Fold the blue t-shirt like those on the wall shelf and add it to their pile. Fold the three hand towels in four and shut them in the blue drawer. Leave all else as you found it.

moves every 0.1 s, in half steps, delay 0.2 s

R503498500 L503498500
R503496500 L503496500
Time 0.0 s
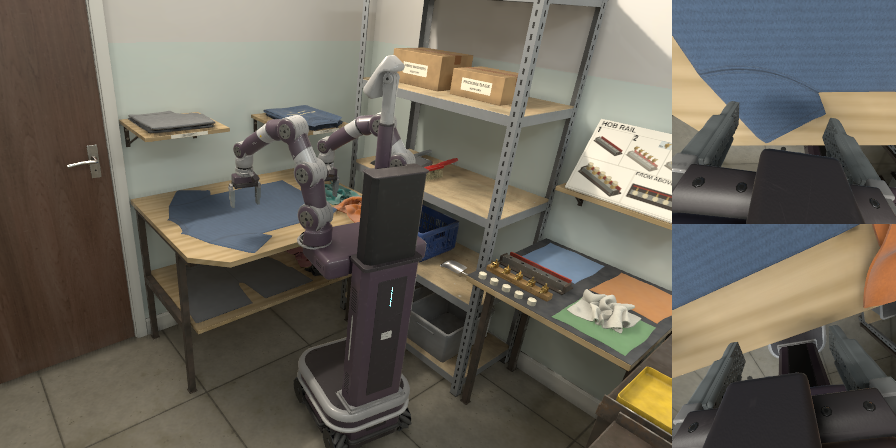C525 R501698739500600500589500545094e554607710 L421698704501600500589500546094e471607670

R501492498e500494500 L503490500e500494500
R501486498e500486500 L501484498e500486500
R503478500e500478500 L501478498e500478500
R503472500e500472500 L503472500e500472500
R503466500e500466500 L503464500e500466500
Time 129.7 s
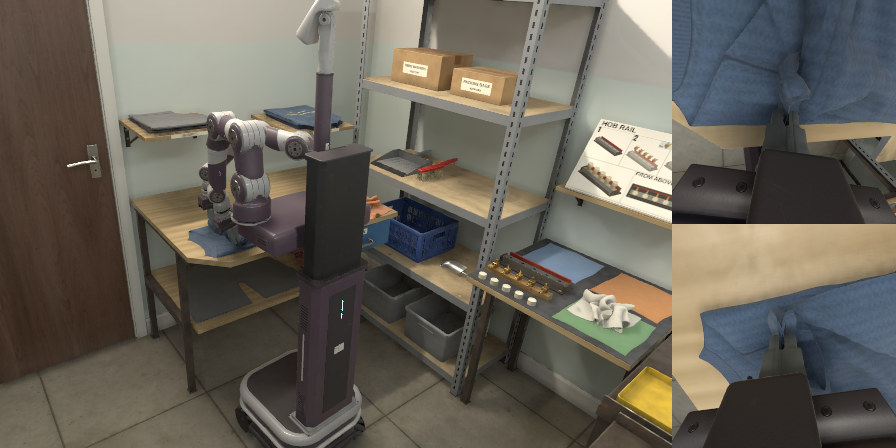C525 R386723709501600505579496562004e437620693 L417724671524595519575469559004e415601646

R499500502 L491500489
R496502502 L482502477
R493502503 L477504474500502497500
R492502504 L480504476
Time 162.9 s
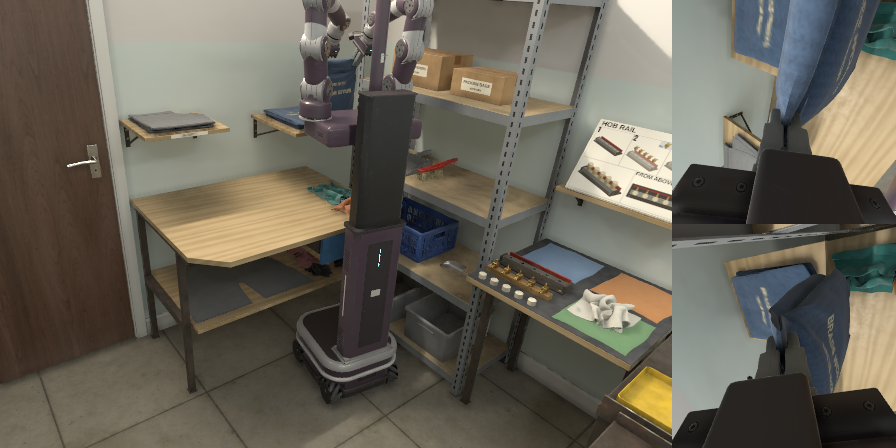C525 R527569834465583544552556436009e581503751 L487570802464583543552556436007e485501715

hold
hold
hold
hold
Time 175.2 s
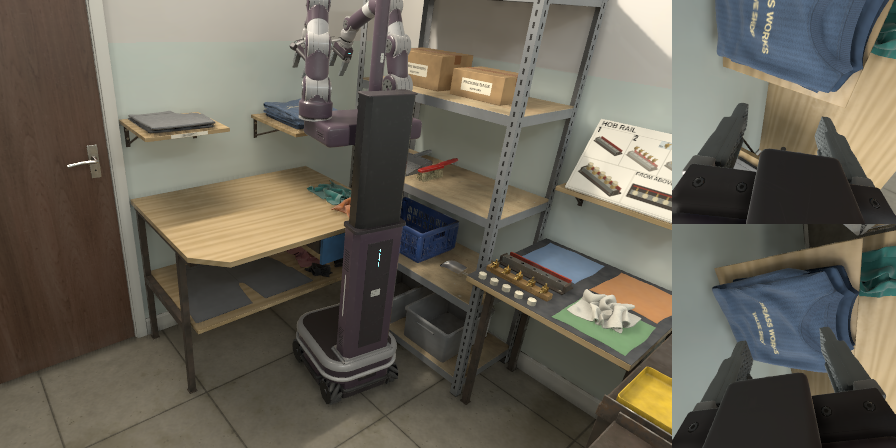C525 R507582862475591532557541429076e557505789 L464583828475591532557541429075e486504745

hold
L500498497
R501498498
L501500498
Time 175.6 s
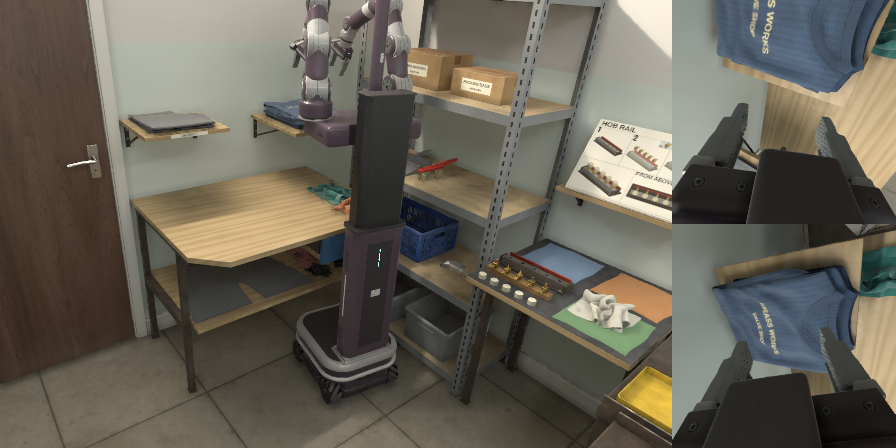C525 R507582862475591532557541429076e557505789 L464583828475591532557541429075e486504745

hold
hold
hold
R500520497495502497489 L500520500495500497489
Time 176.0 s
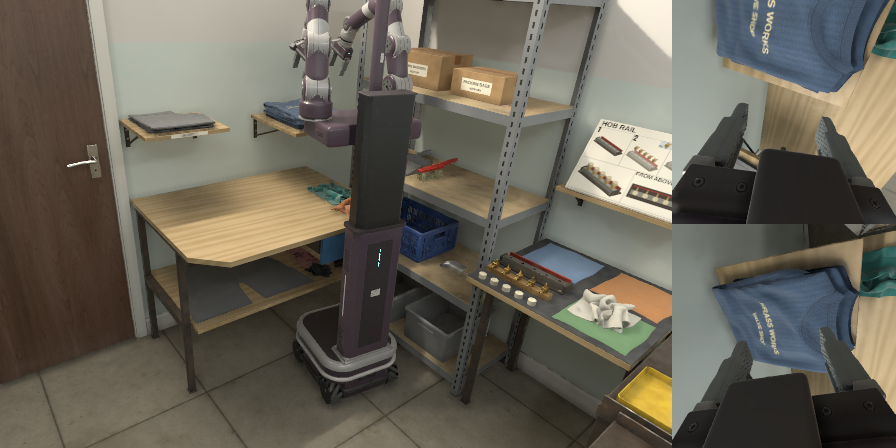C525 R507582863475591532557541429076e557505789 L464583828475591532557541429075e486504745

R498546499490502493471 L500544503490500493471
R495574504485500490500 L499572509485500490500
R493590507482500487481 L499590512483500486482
R493598507480500483500 L499598512482500484500
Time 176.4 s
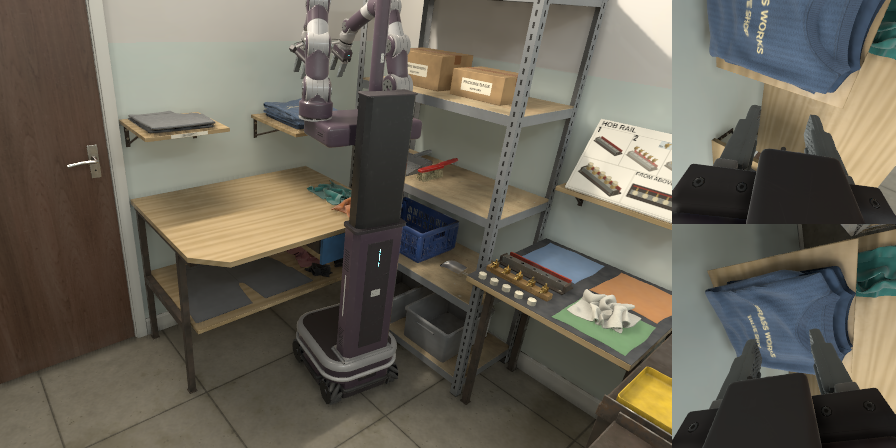C525 R507588863478593528558536426047e553508795 L464589829478594528558535427046e485507752

R494598505482500484484 L500596510482500484484
R494594501482500487500 L501594508480500486500
R497588498484500488496 L502588504482502487495
R498578499485500490500 L502578504487502488500
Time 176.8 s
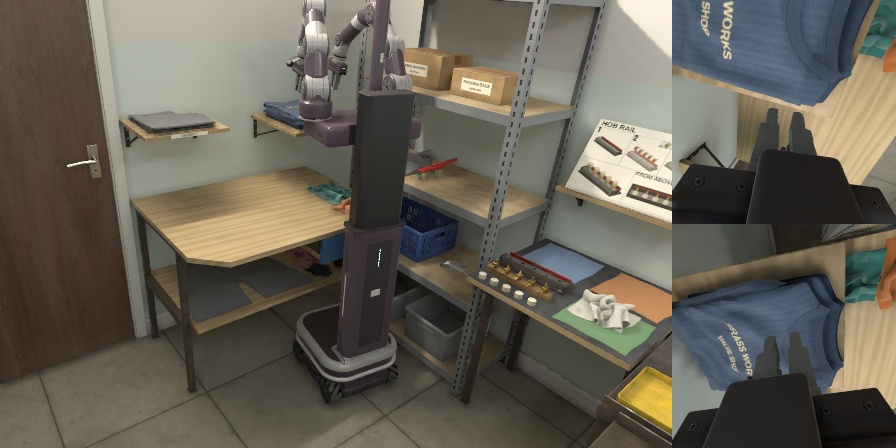C525 R505609865489598514561518422012e544518808 L464610832489598514562518423012e480516768

R497566500490500490500 L500566503490500490500
R498554499493500493500 L500556500493500493500
R498546499495500497500 L500548500495500497500
R501544498497500498500 L500542500497500498500
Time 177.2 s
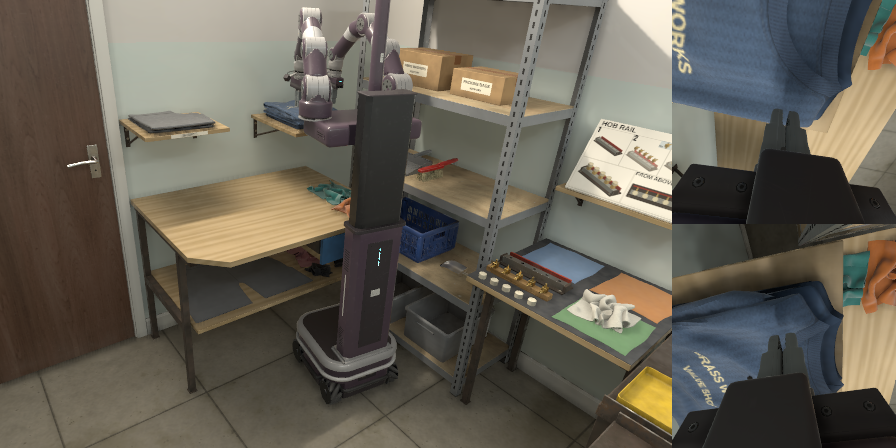C525 R504625865497600504562505421006e537528816 L464626833497600504562505422005e477526778

R501540498497500498500 L501540498497500498500
R501532498497500498500 L500532500498500496500
R498522499 L500522497
R500512497498500499497 L500510497
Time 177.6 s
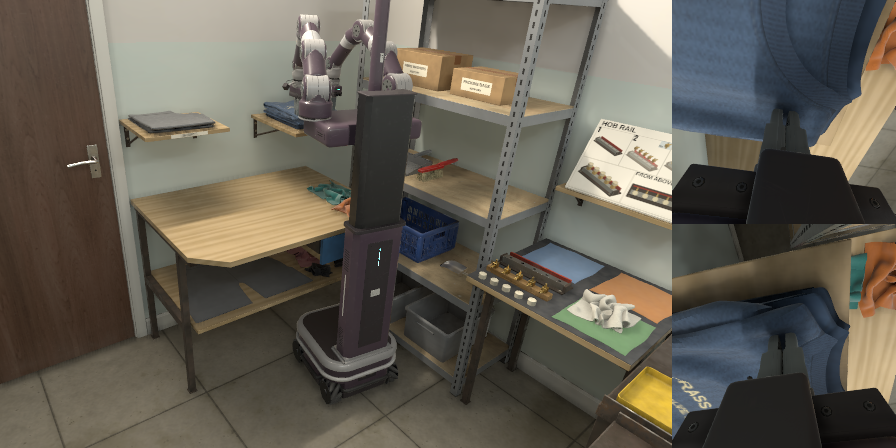C525 R504634865499600500562501421006e535534820 L464635834499600500562501421005e475531782

hold
R502508497498500499507
R502508497
hold
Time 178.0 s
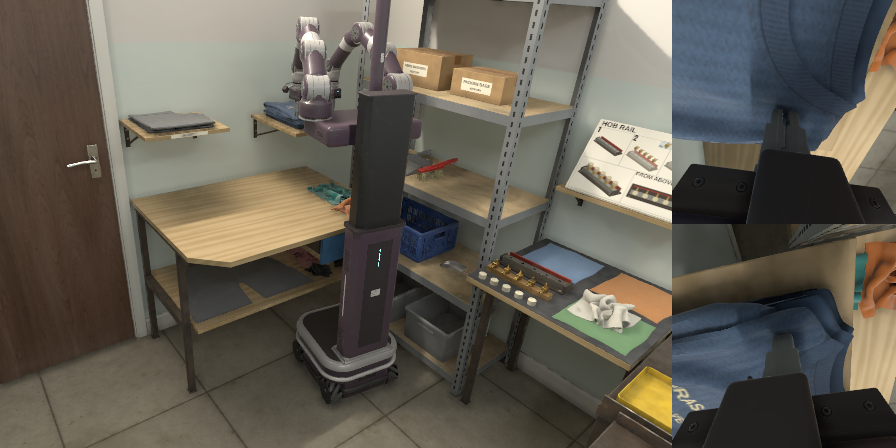C525 R504635866500600500562500421000e534535821 L464636834500600501562501421005e475532783

hold
hold
R501506498
R502504497 L501504496
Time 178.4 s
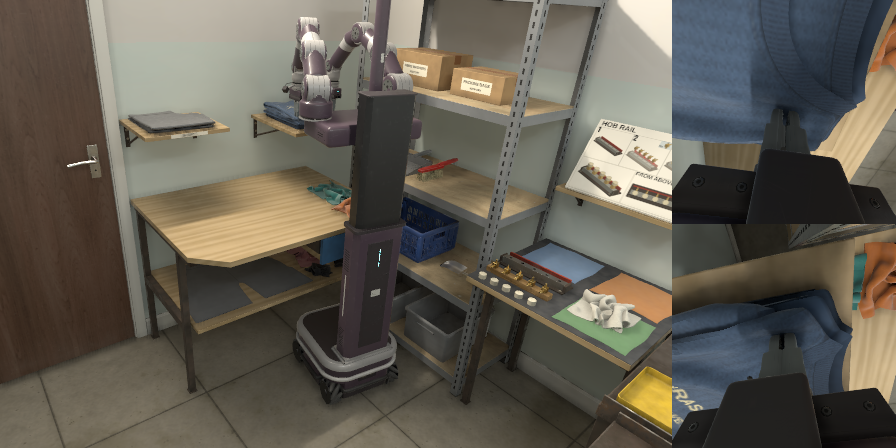C525 R504635865500600500562500421004e534535821 L464636834500600501562501421005e475532783

R503502495 L503502492
R507502490 L507502487
R510502485 L510502483
R514502480 L514502480
R515502479 L515502479
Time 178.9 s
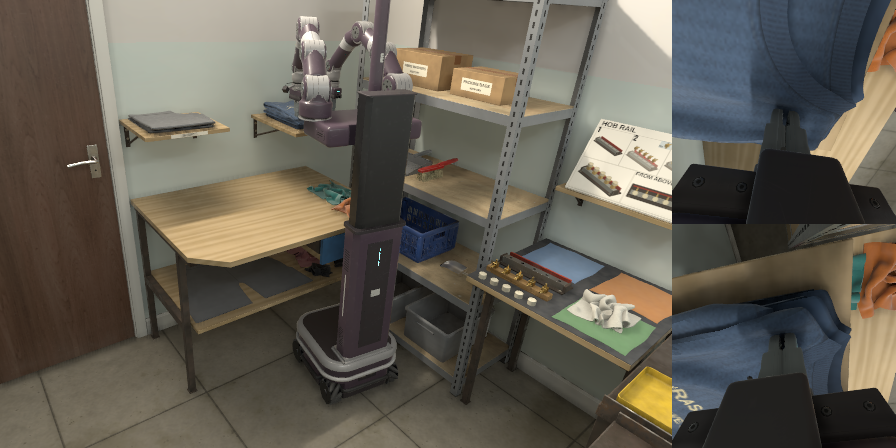C525 R505635865500600500562500421005e535533820 L464636833500600501562501421005e476531782

R515500479 L516502477497500500497
R512500484 L513502482
R507500490 L509502487498500499507
R505500493 L504502491
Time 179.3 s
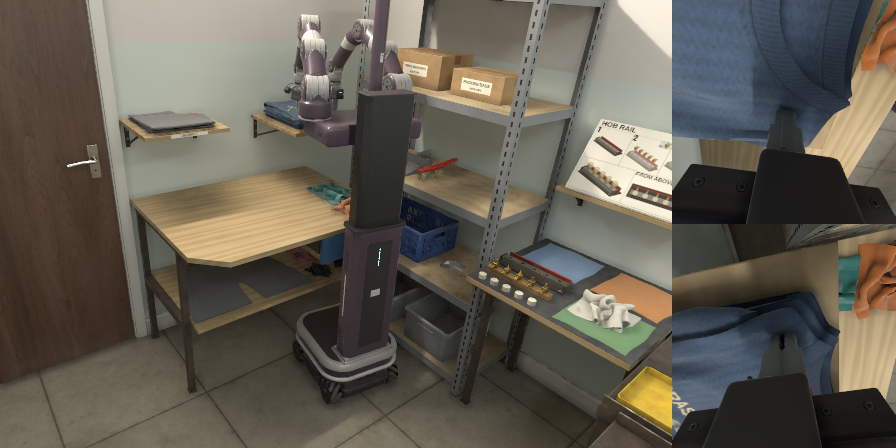C525 R507636861500600500562500421004e536532818 L467636830499600501562501421000e477529781

hold
hold
hold
hold
hold
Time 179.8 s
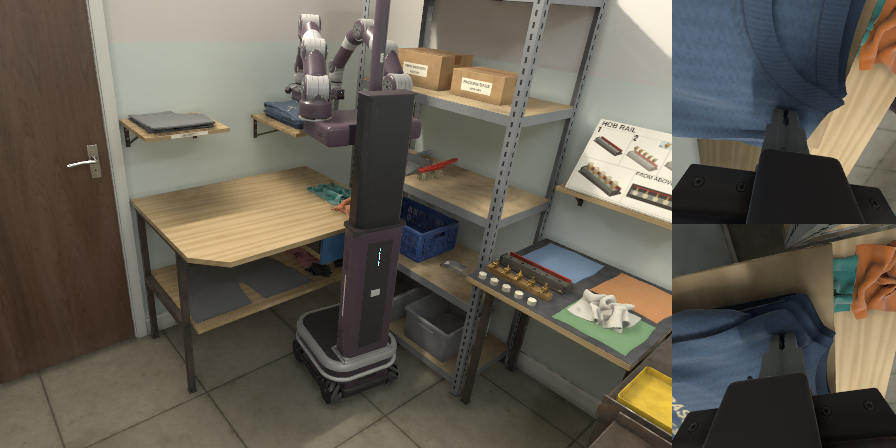C525 R508636861500600500562500421004e536531818 L467636829500600500562500421004e477529780

R500484497 L501486496
R500468497502500501500 L501470496500500500500
R501450498503500502500 L501452496503500502500
R502438497505500503508 L502438494505500503508
R503430495505500503500 L502430494505500503500
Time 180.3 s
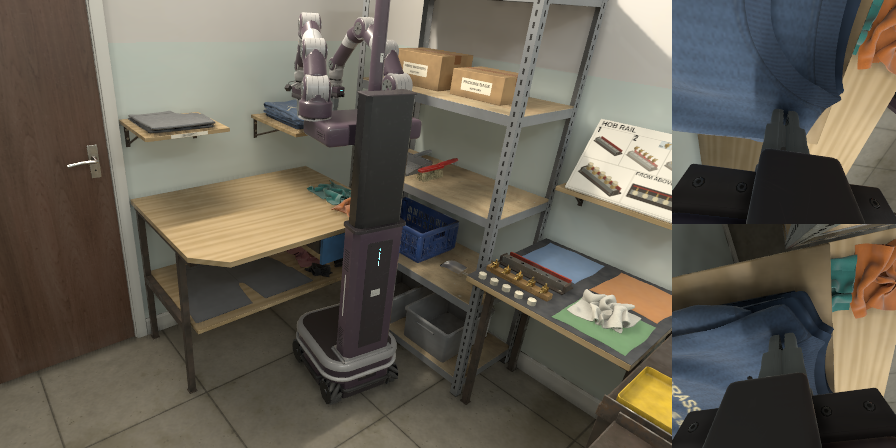C525 R507630861499600501562501421004e538528816 L467631829499600501562501421004e478526778

R503428492508500506520 L503426492508500506519
R505422493511500508500 L503422490510500510500
R507416490513500512523 L503416485515500513524
R511410488517500514500 L504410481517500514500
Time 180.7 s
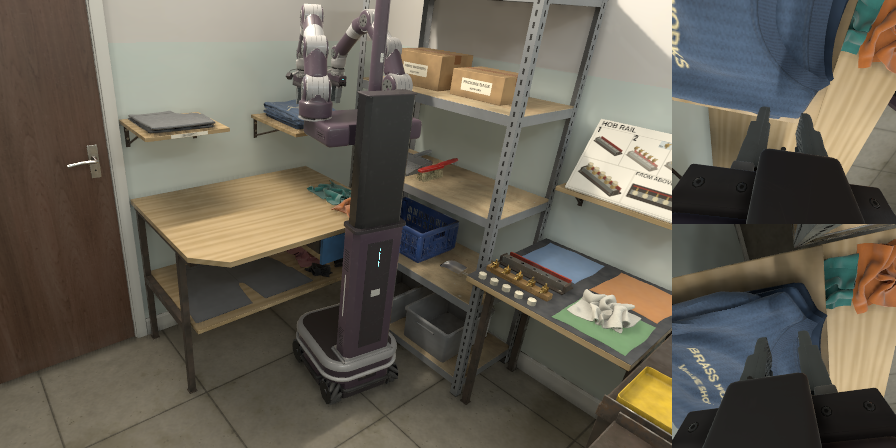C525 R508615860495600507561509422032e543519808 L467616828495600507562509422031e481517768

R512406487521500515524 L503406478520500514523
R512406484521500515500 L503406478521500515500
R510408485518500516511 L504410481520498517511
R508426489515500513500 L503428485515498513500
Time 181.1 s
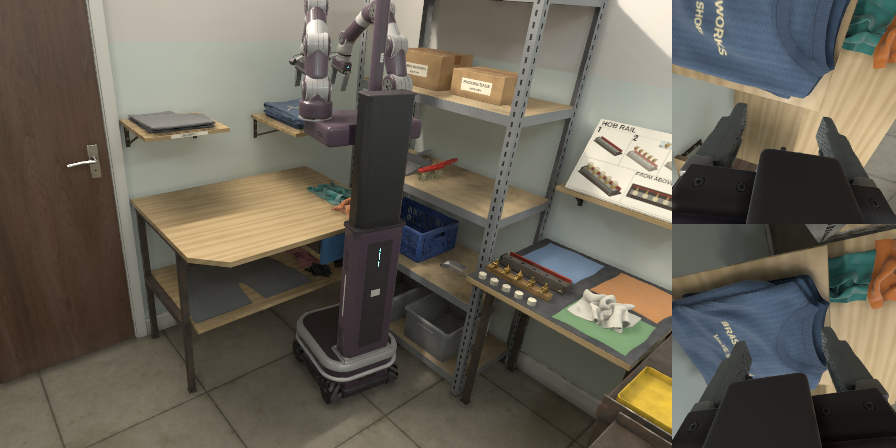C525 R511593857482596523559529425090e554508794 L468594824482596523559529425089e485507751

R506450495511500508500 L501450491510500510500
R503474500 L500474497
hold
L500500500
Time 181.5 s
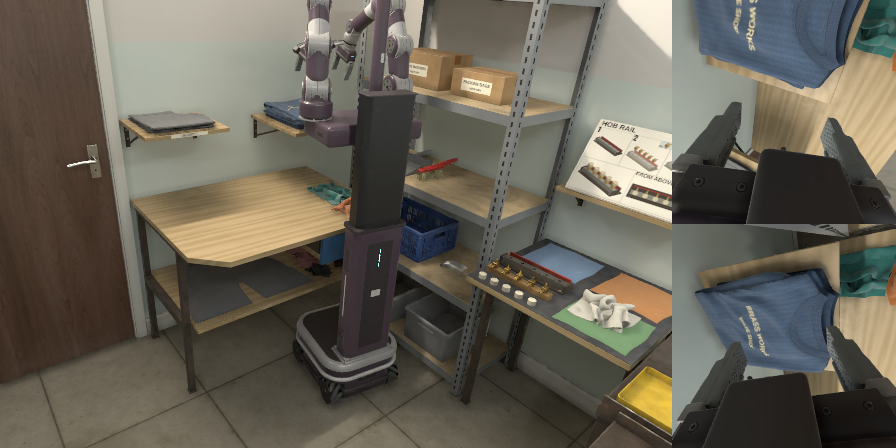C525 R512584856477593529557537427090e559504786 L469585822477593529557538427089e487504742

R498500499500500500500
L501498496
B496501500
B488502500
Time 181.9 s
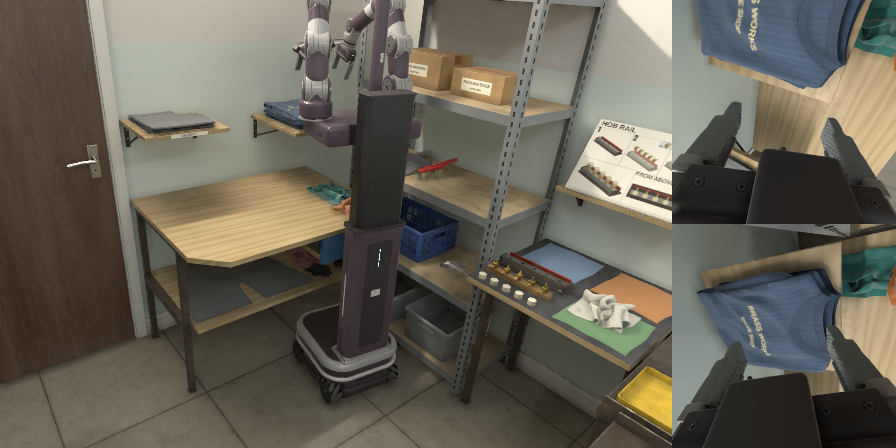C525 R511584857477593529557537427090e559504786 L468585823477593529557537427089e487504742

B479503500
B471504500
B463505500
B456506500
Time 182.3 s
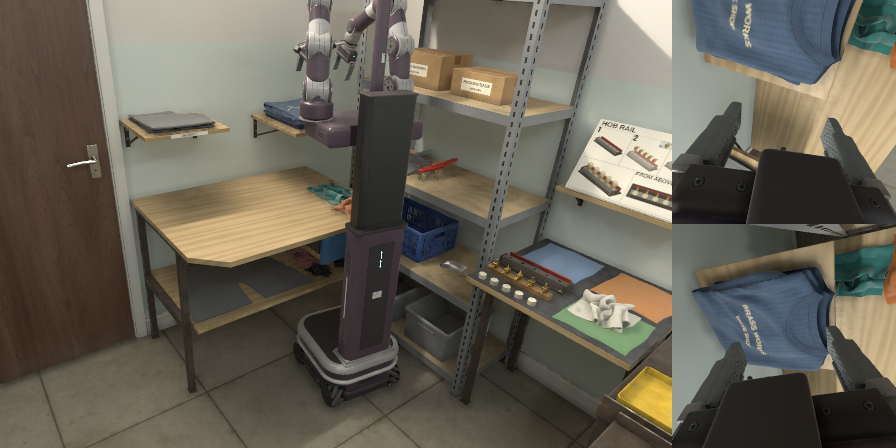C525 R514585850477593529557537427090e563504778 L471585816477593529558537427089e490504734

B450507500
B443508499
B438509499
B434509500
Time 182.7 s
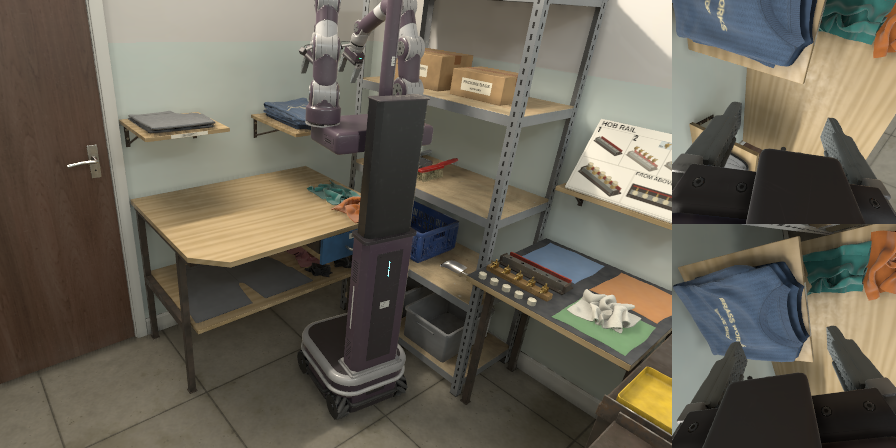C525 R522584830477593529557537427090e570504758 L479585796477593529557537427089e497504714

B431509500
B429510500
B428511500
B428510500
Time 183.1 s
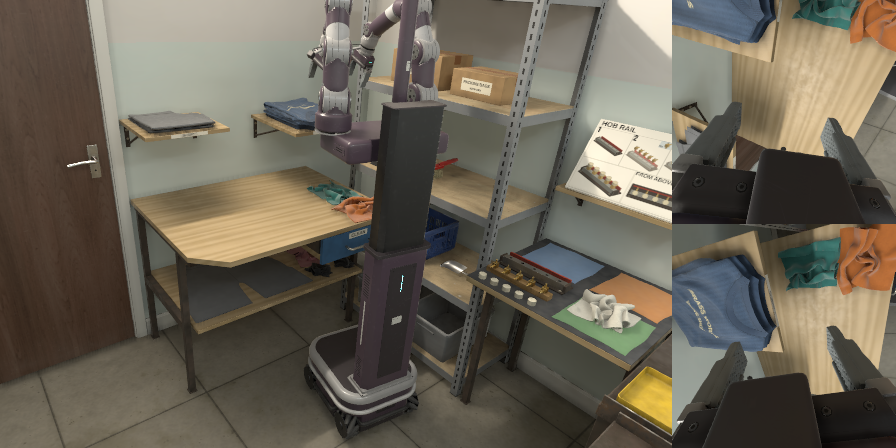C525 R532584803477593529557537427090e580504731 L489585769477593529557537427089e508504688

B428510499
B431510499
B434510500
B438508500
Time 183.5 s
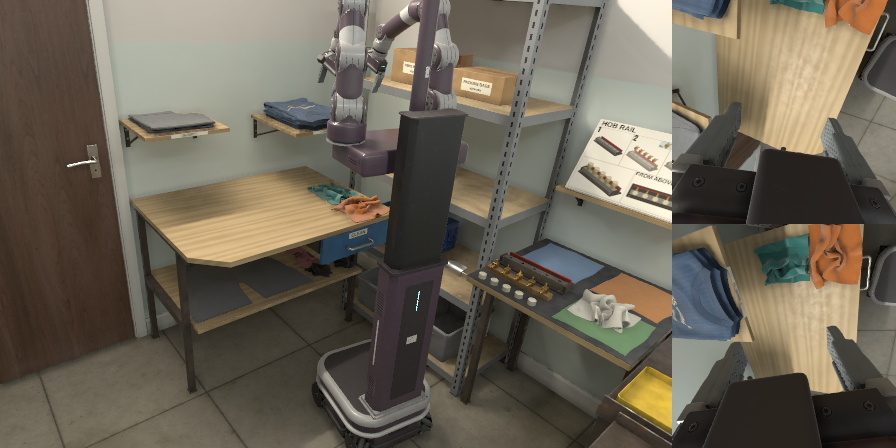C525 R543584774477593529557537427090e591504704 L500585740477593529557537427089e518504660

B444508500
B449507500
B457506500
B464505500
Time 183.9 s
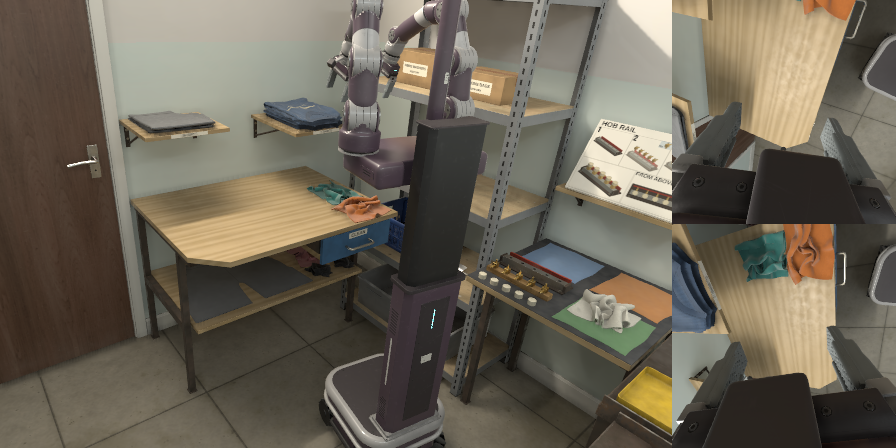C525 R552584751477593529557537427090e599504681 L509585717477593529557537427089e527504637

B472504499
B480503499
B489502500
hold
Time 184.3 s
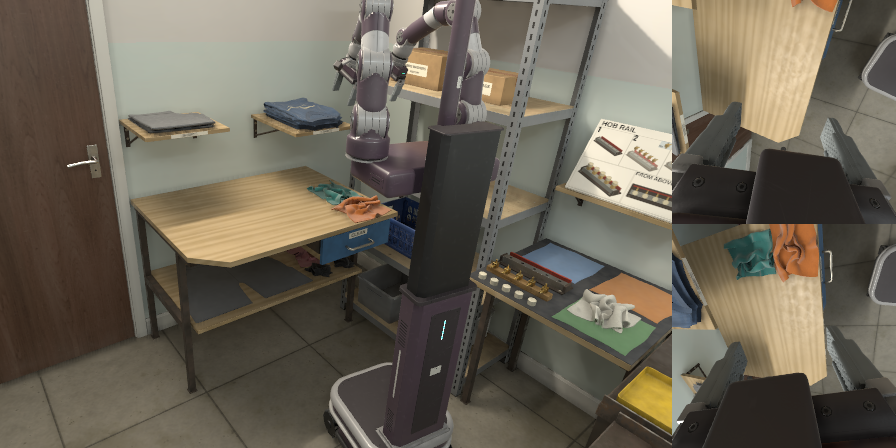C525 R557584739477593530557537427090e604504669 L513585705477593529557537427089e531504625

hold
hold
hold
hold
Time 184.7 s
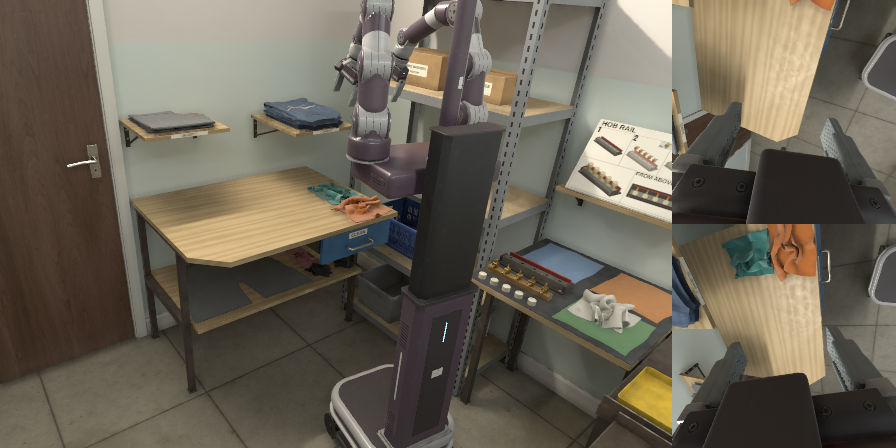C525 R556584739477593529557537427090e604504668 L513585705477593529557537427089e531504624

hold
hold
hold
hold
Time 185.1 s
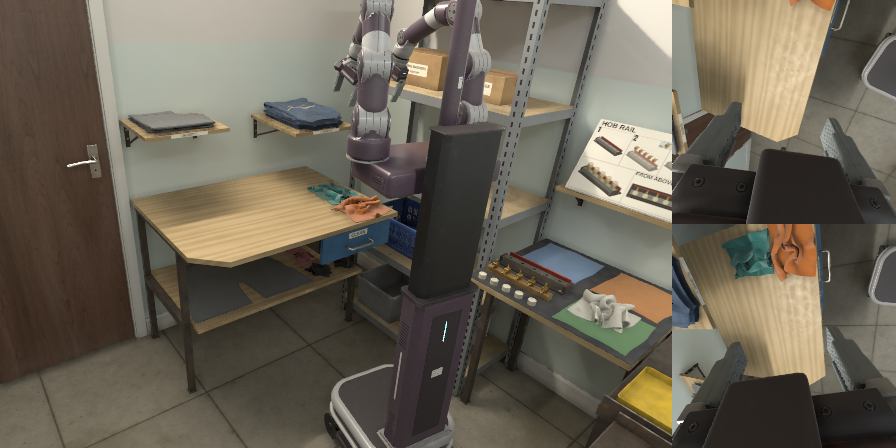C525 R557584739477593529557537427090e604504668 L513585705477593529557537427089e531504624

hold
R502498497504494498500 L497500493504494498500
R505498493509486494500 L494500488507488493500
R506496492513478492500 L490498483510484490500
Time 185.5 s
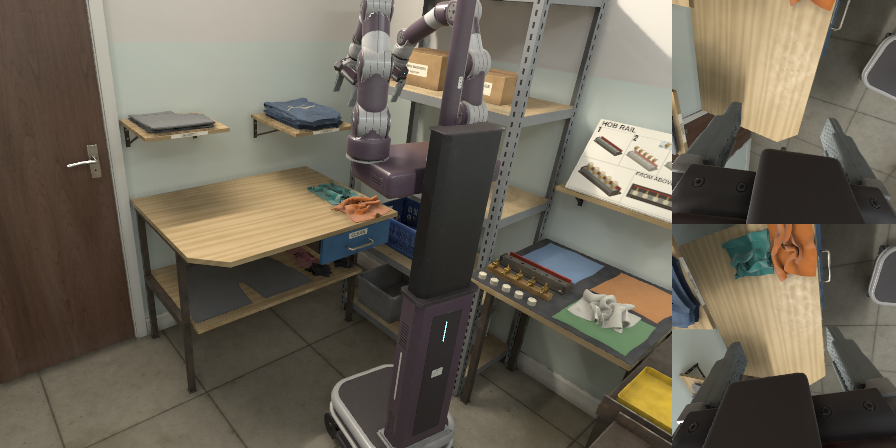C525 R556584739477593530558537428090e604504668 L513585705477593529559537428089e531504624

R506496492514472490500 L488498482514480488500
R509498491515472489500 L487500481514476488500
R507496493517472487500 L487500481514476488500
R507496493517470487500 L487500481514476488500
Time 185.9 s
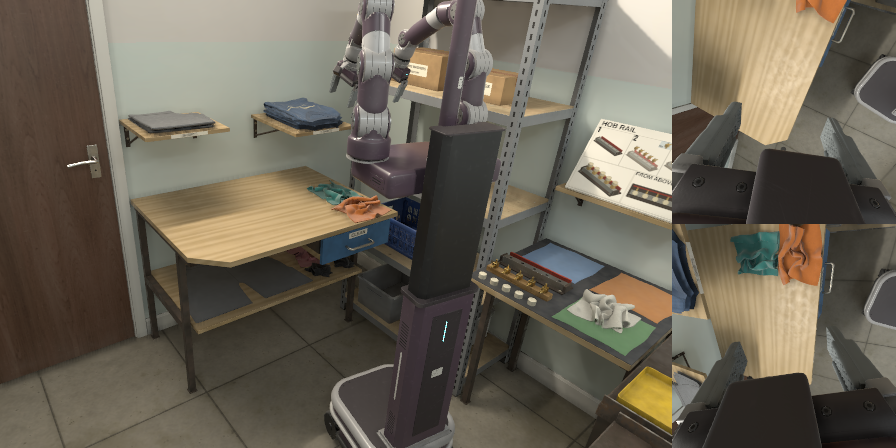C525 R558584738478591535573539444090e606504665 L510586702480592535571538441089e531503619

R507498493515470489500 L487502481515476486500
R507496493515472489500 L487500481515476486500
R507496493515472489500 L487500481514476488500
R507496493518470488500 L487500481514476488500
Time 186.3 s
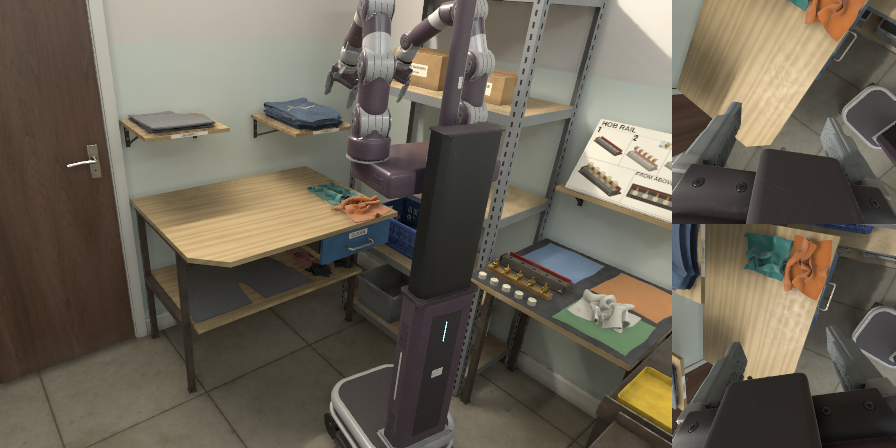C525 R559584737477589541586538466090e607503662 L508586698482589541584536459089e531502614

R507498493517470490500 L484500481514478488503
R507498493515472489500 L486500482512478487500
R507496493515472489500 L486500482512476487500
R506496495517472487500 L486500482514476488500e504492483
